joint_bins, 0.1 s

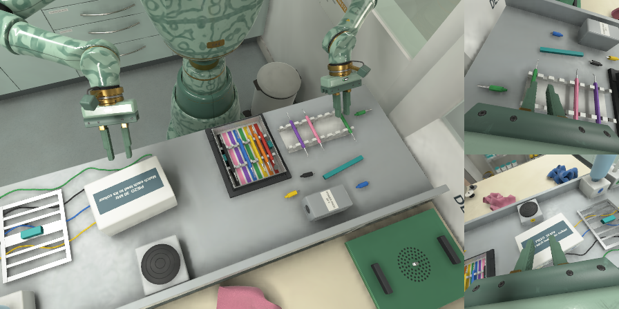R joints 61 75 -63 130 60 -83 -86, 496 -347 1078, 73 -12 -67, -16 -99 0, 30. L joints 30 62 -48 122 43 -74 -98, 483 309 946, 67 1 -74, 2 -100 0, 19. Torso joints 389. Base. Camera 872 -238 1760, -39 19 -90, 32 94 6

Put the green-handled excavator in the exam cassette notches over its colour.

128 128 128 128 128 128 128 69 125 130 128 125 124 135 126 45 128 128 128 128
